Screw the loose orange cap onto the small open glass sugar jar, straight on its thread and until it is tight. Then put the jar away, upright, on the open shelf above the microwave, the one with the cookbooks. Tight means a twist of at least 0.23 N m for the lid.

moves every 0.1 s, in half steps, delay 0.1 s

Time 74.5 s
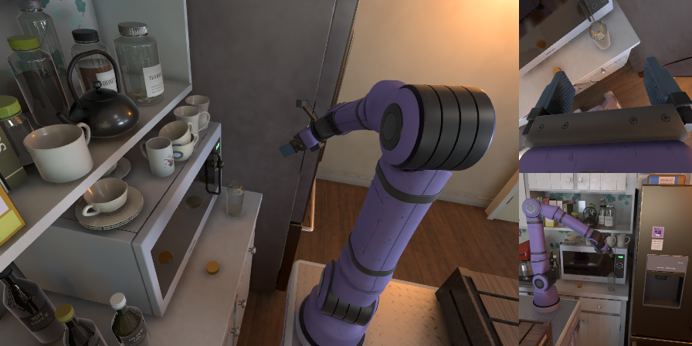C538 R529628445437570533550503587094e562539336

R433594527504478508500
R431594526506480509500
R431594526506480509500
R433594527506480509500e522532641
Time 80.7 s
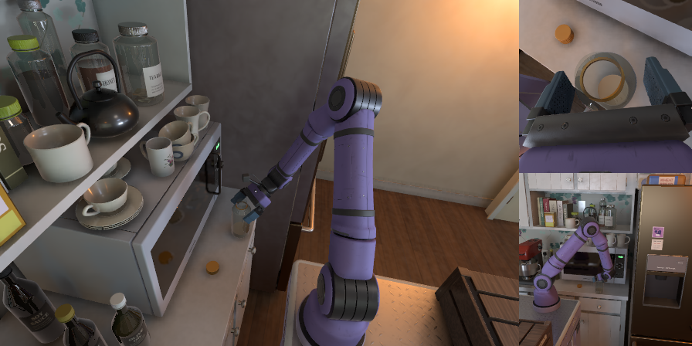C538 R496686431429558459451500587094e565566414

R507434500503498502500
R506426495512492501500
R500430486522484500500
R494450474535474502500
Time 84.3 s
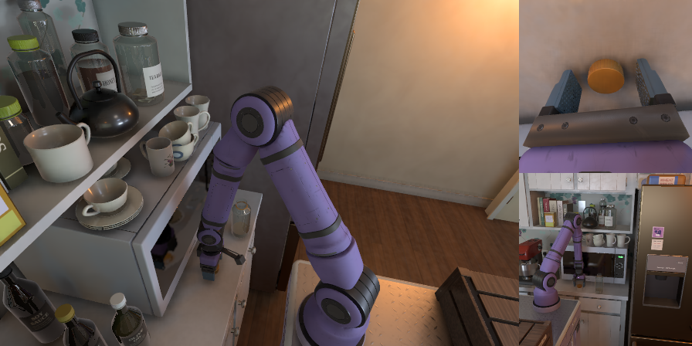C538 R477715389500600500482500402066e507565383

R501500498502500501460
R501498498502500501460
R501498498500500500490
R502500501500500500490
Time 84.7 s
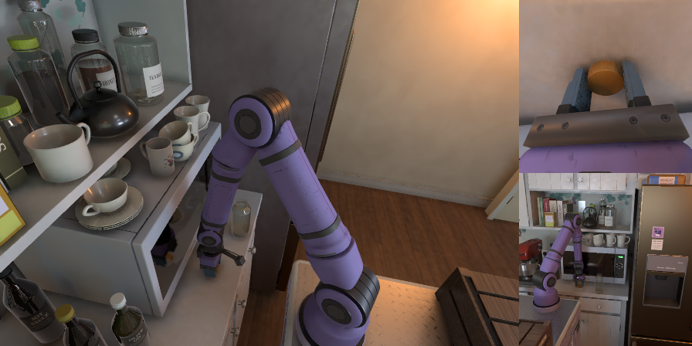C538 R477715388500600500482500402043e506565382

R503498499500500500490
hold
hold
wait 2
R502486504500490500500
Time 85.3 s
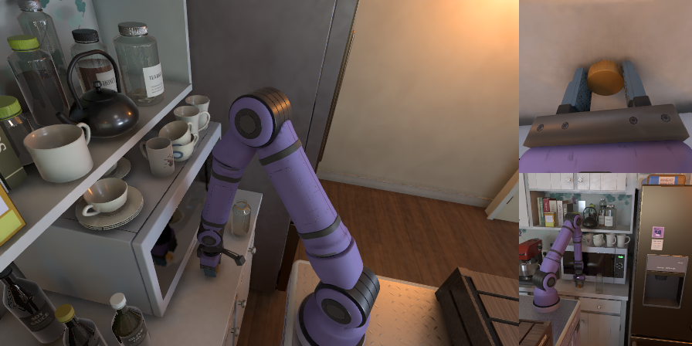C538 R477715388500600500482500402043e506565382

R506470509500478500500
R512446518500458500500
R515426527500440500500
R519412532500428500500e604456511
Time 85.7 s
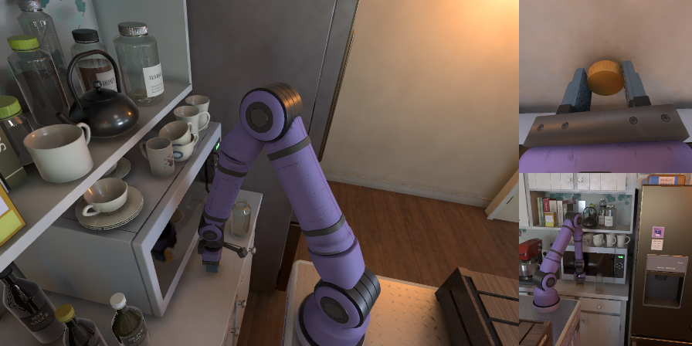C538 R478707392500600500506500400043e520559386

R518406534500424500500e607458500
R519406532500424500500e601464494
R519406535500422500500
R521408536500418500500
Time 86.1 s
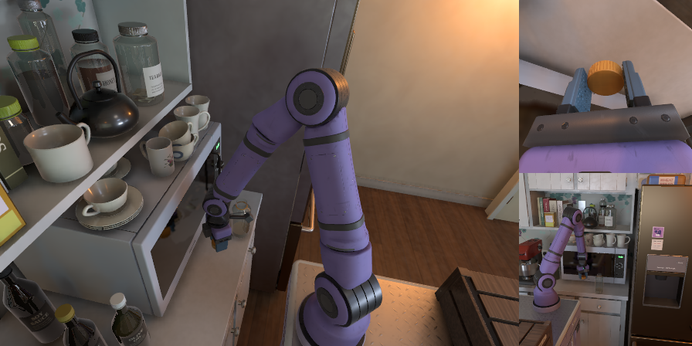C538 R482684400500600501565500424043e543551384

R524412543498412499500
R528426551498410499500
R530448559500410500500
R534470567500408500500
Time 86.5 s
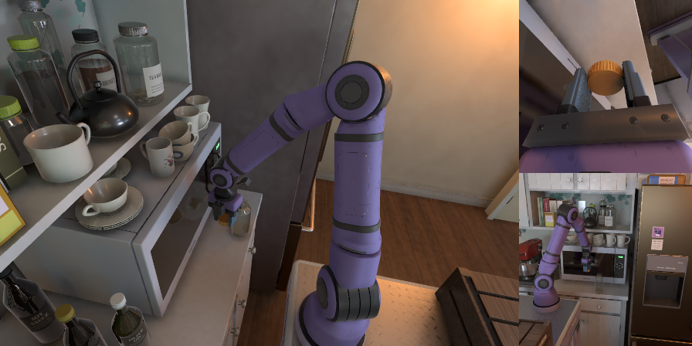C538 R487670410500600500596500472043e558547382

R536490571500406500500e555520555
R537502569500412500500e557530569
R535510565500420500500e559536572
R527510553500434500500e549536563
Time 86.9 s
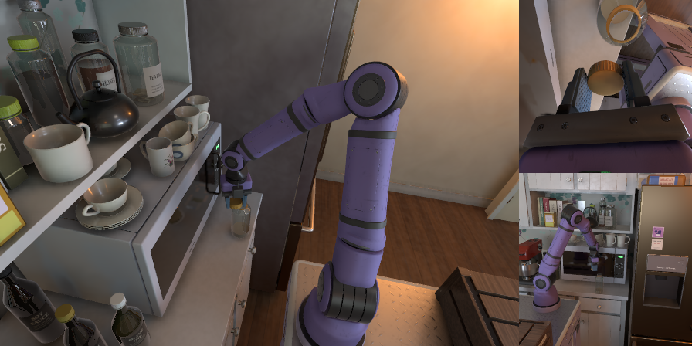C538 R494668425500600500593500537043e570553395

R519508535500454500500
R512504518500472500500
hold
hold
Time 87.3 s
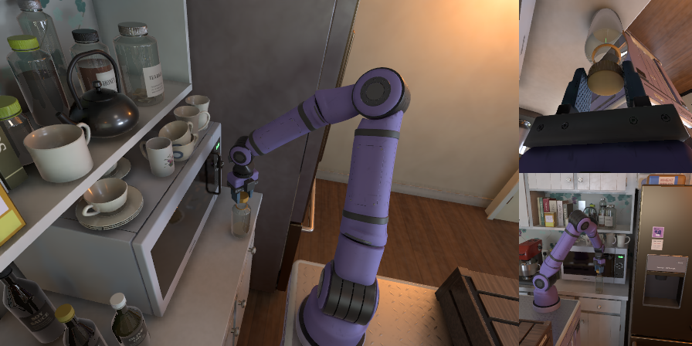C538 R498670432500600500577500564043e575557401

hold
R502502497
R501508498
R499512497
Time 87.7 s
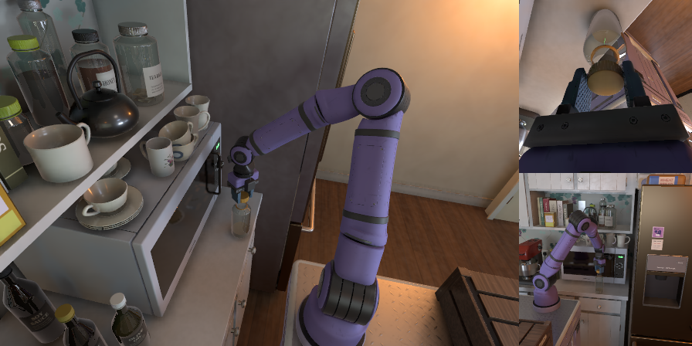C538 R498671432500600500577500564043e574557402

R499514497
R501514498
R501510498
R502506497
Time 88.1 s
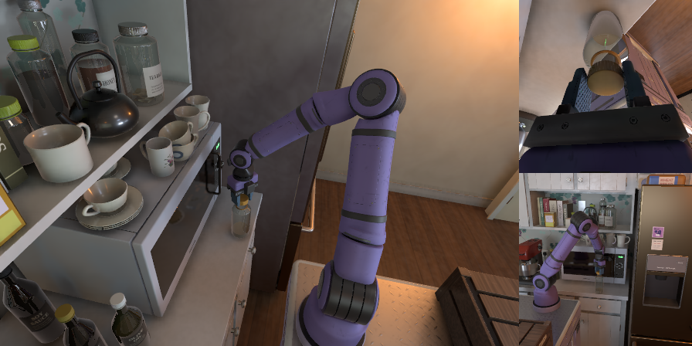C538 R497674432500600500577500564043e573559404

R502504497
hold
hold
hold
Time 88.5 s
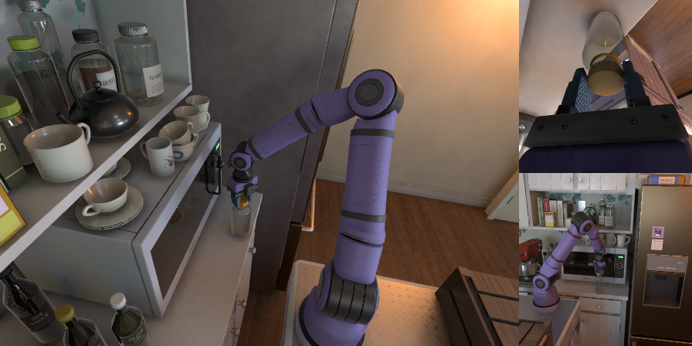C538 R497675432500600500577500564043e573559404

R501504498
R501512498
R502514497
R502512497502504501500
R504514498500524500500
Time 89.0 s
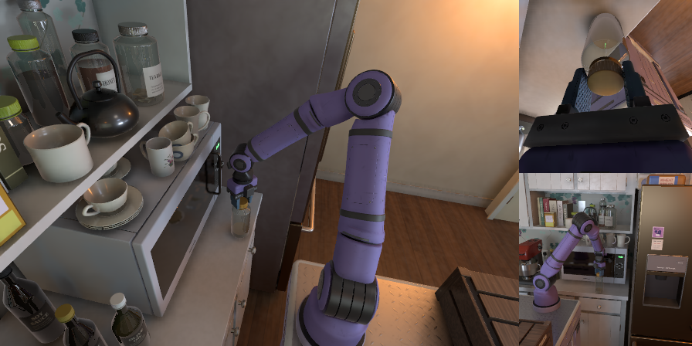C538 R497677432500600500577500563043e572559405

R504516498500550500500
R504518498500576500500
R504520498500592500500
R504520498500600500500
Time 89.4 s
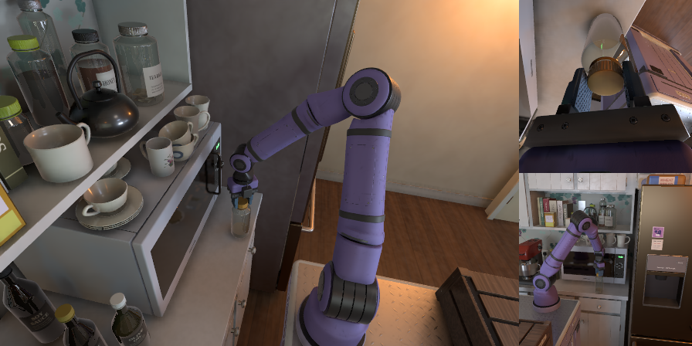C538 R497677432500600500597500526043e566556400

R504520498500602500500
R504520498500600500500
R504522498500600500500
R504522498500600500500
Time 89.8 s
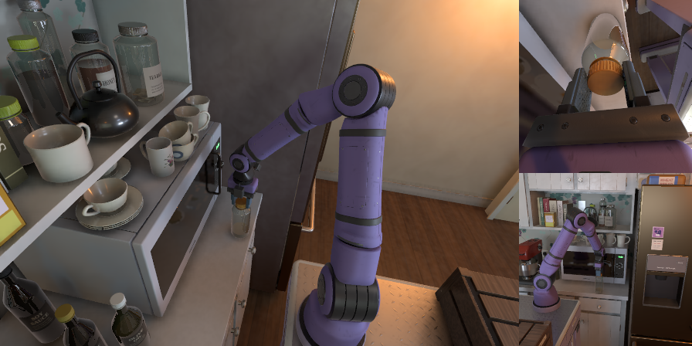C538 R498677432500600500589500454043e559552393

R504522498500602500500e467500492
R504522498500602500500e469502496
R502522497500602500500
R502524497500602500500
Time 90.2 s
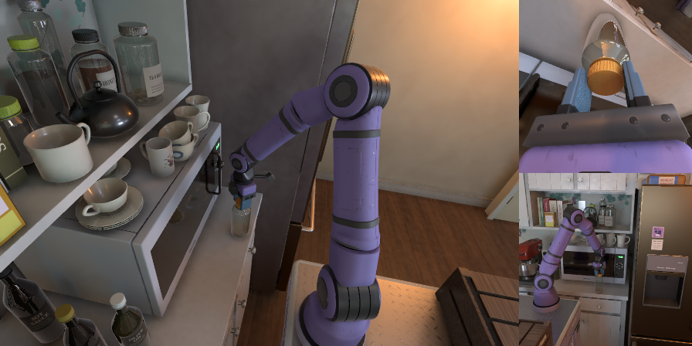C538 R498678432500600500525500403043e553551388

R502524497500600500500
R501524498500600500500
R501526498500600500500
R501526498500602500500
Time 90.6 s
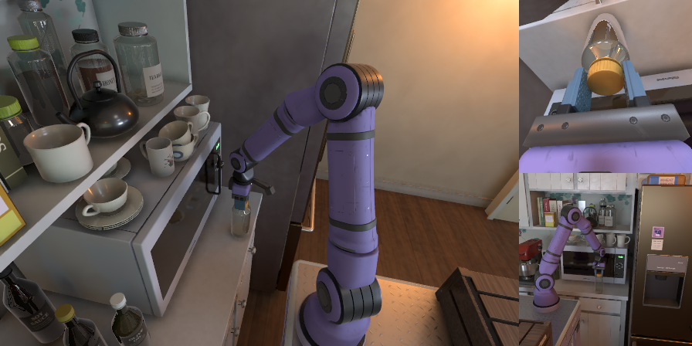C538 R498678432500600500461500408043e547550384

R501528498500602500500
R501530498500602500500e469508506
R501534498500602500500
R501536498500600500500
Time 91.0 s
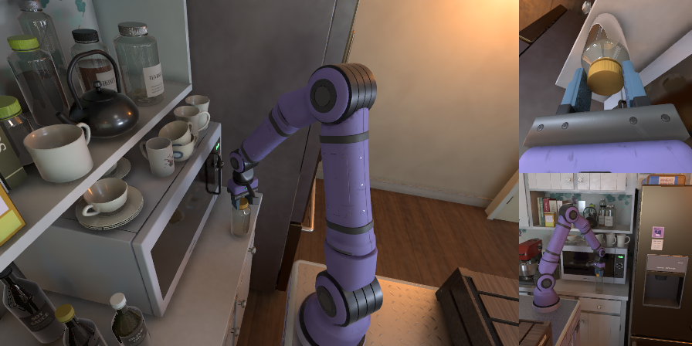C538 R498678432500600500409500459043e543549381

R501538498500598500500
R501540498500592500500
R503542499500582500500
R503544499500570500500
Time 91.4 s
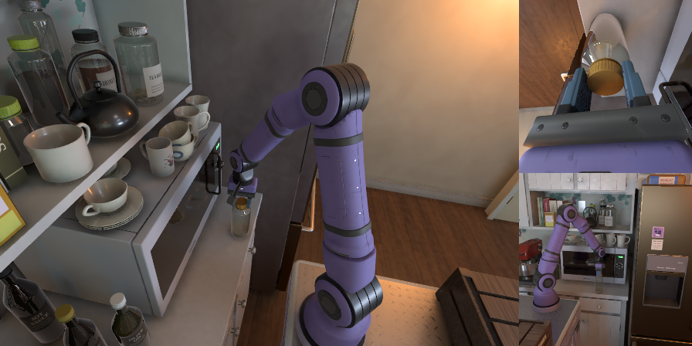C538 R497678432500600500406500534043e538549377

R503544499500560500500
R503544499500556500500
R503544499500556500500
R503544499500556500500e472516520
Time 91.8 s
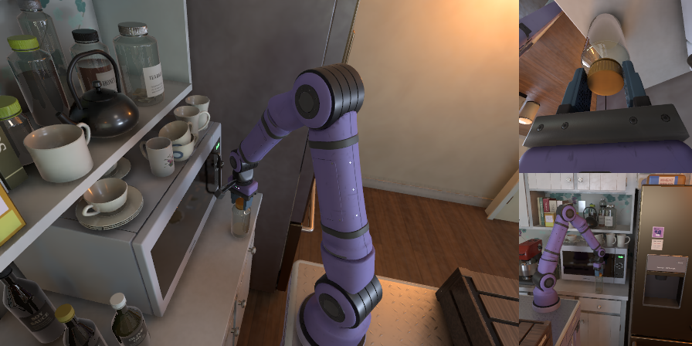C538 R497678432500600500427500569043e535549375

R503544499500556500500
R503544499500556500500
R504542498498556499500
R503542495498554499500
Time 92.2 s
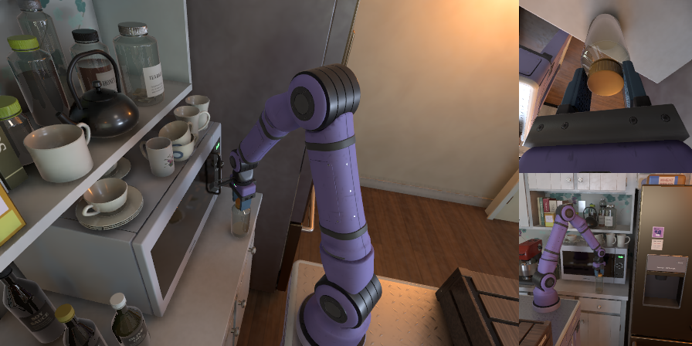C538 R497678432499600500455499589043e533550374

R503542495498554499500
R503542495498556499500
R503542495498554499500
R503542495500554500500
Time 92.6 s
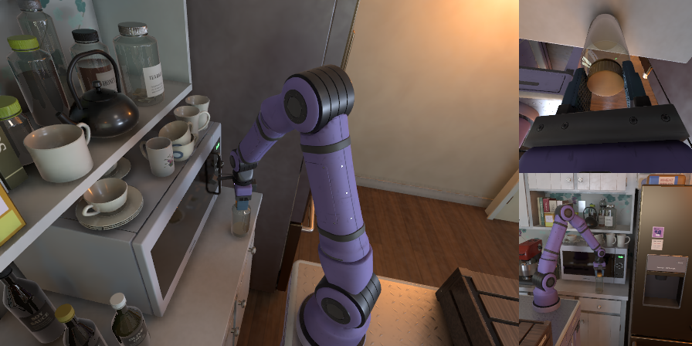C538 R497678432500600500493500600043e530550372

R502540497500554500500
R502540497498548499500
R502540497498538499500
R503540495498524499500
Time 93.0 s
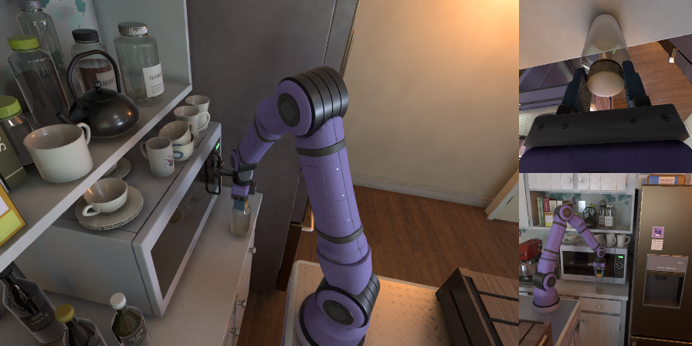C538 R497679432499600501528500596043e527550370

hold
hold
R503520495
R503502495498504499540
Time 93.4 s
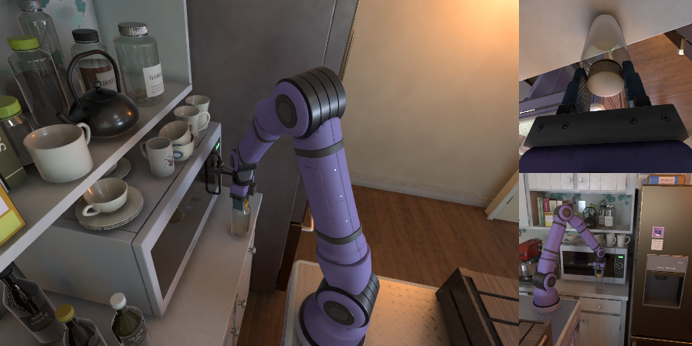C538 R497679432500600501534500594043e527550370

R503498495498502499540
R503498495498500499540
R502498497500500500528
R501496498
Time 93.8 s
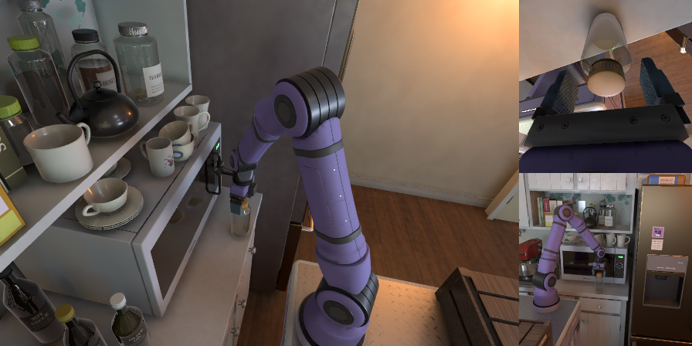C538 R497679432500600500534500594094e527550370

hold
hold
R504500498503496507500
R504504498504488515500
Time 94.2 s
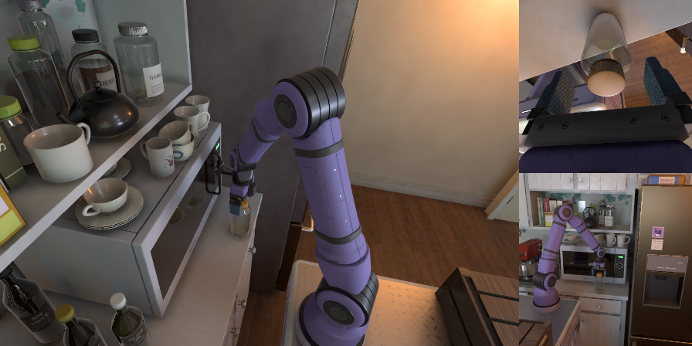C538 R497679432497600501532500595094e527550370

R503508499505478525500
R501510498506472533500
R503510499507472536500e547496530
R503508499505472535500e539500532
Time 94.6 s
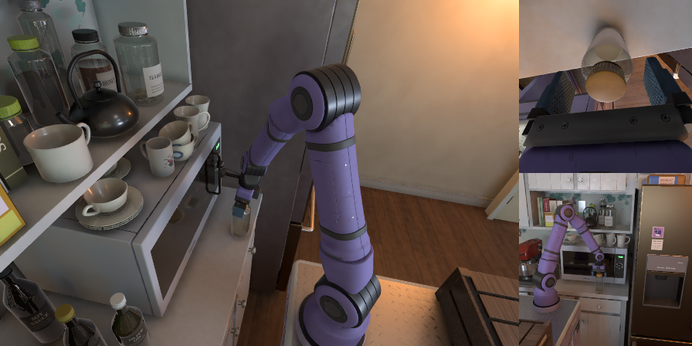C538 R497682432473596502513501599094e537549375

R499510497503472534500
R501510498501470537500
R499510497500468539500
R498510496497466544500
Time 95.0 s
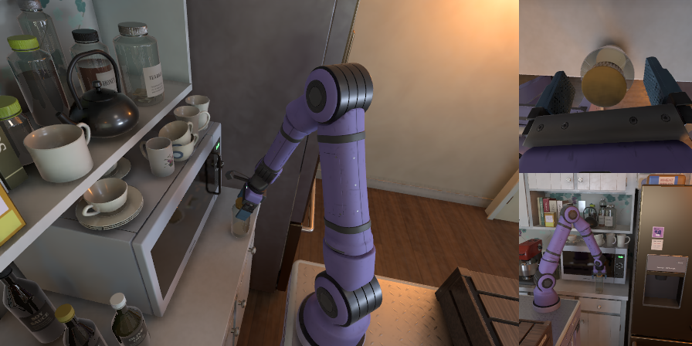C538 R497684432452587495493501600094e545551386

R495510497495464545500
R497508498493464546500
R496508495489464544500
R499506494488470535500
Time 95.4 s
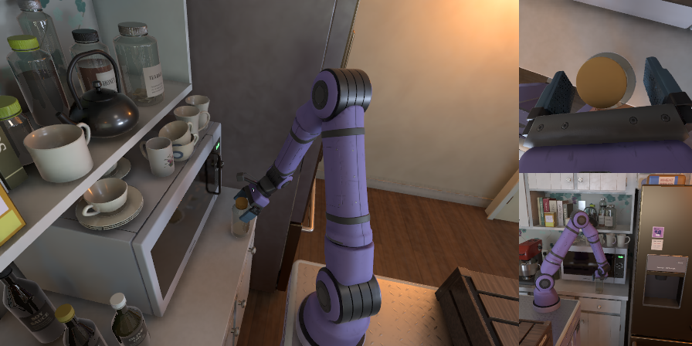C538 R496686431430567475467500594094e551559403

R502504494491480523460
R501500496496490512460
R501500496499496504460
R501500498499500502490
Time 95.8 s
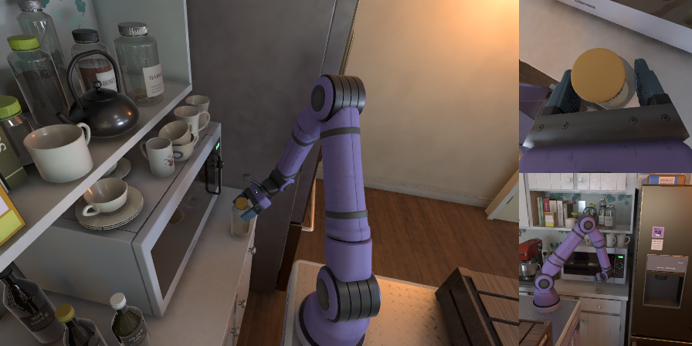C538 R495687431426557466458500591070e552563409

R501500498500500500490
R501500498500500500490
hold
hold
hold
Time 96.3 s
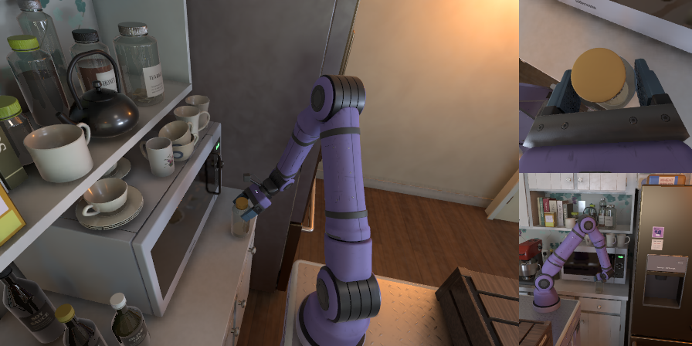C538 R495687431426557465458500591071e552564410

hold
R500488500500502500500
R499474504500504500500
R498450511500506500500
R498426518500508500500
R496402527502510501500
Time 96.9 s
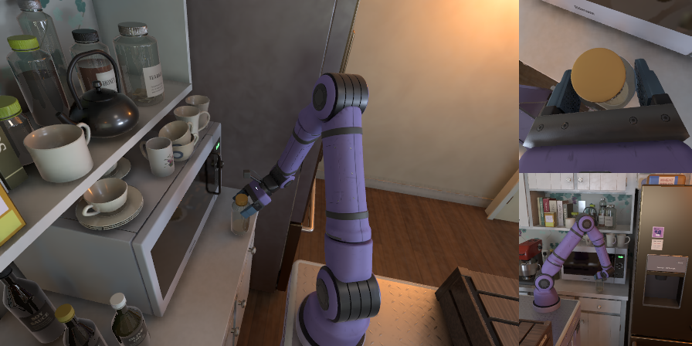C538 R495680433425557468461501592071e553558402

R494384530502512501500
R493376532500514500500
R492372533500514500500
R493372534502514501500
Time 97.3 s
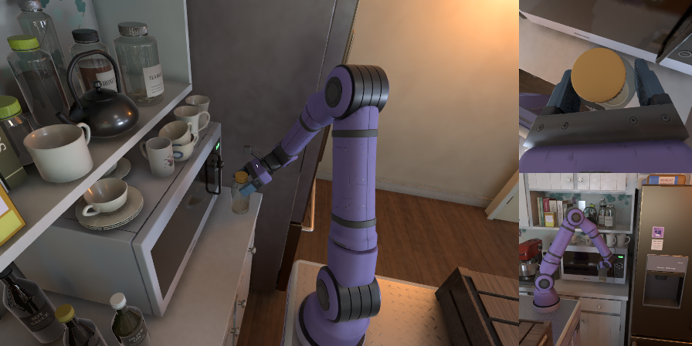C538 R493656440422558475470501595071e556549384

R493372534502514501500
R493370534501516503500
R493374534501514503500
R493370534500514500500
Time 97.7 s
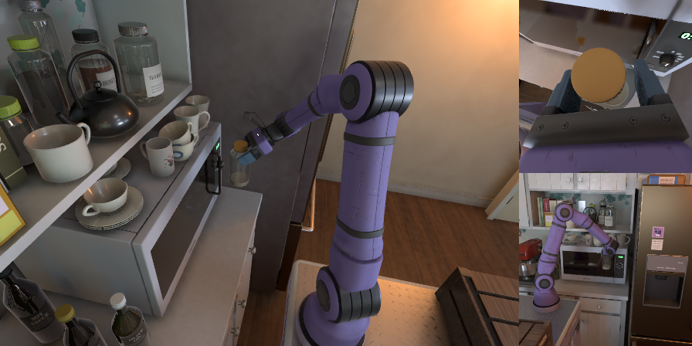C538 R491629448420557484480500598071e558544371

R493372534500514500500
R493370534502516501500
R493372534502516501500
R492374533501514503500
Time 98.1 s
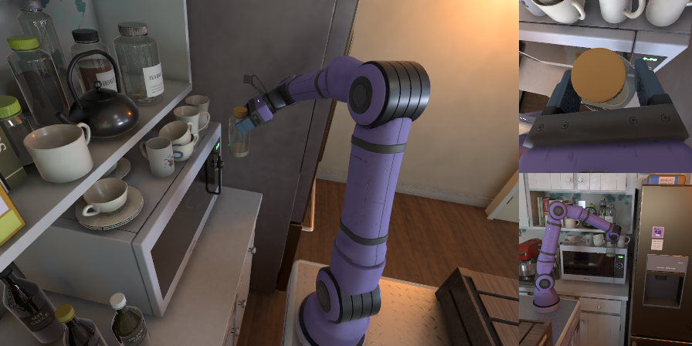C538 R489601456419558493491500600071e560542364

R488376535501514503500
R478384536502514501500
R462394537502514501500
R446414540501514503500e487510537
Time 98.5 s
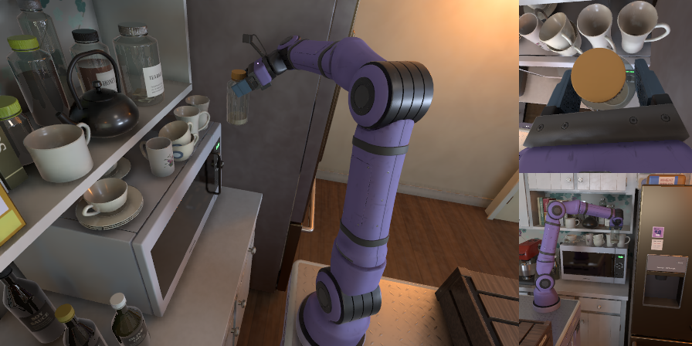C538 R485576464418558501501500600071e558542366

R434430542499514502500
R423446544502514501500
R417464540502512501500
R426478537502512501500
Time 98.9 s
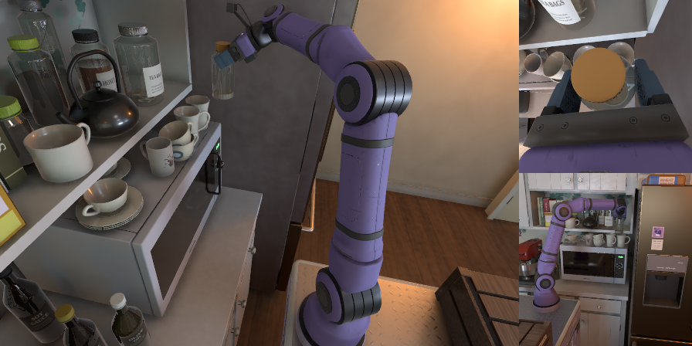C538 R469563474419558509511500599071e552546377

R444486529501510503500
R461490517501506503500
R477496509500504500500
R492496502
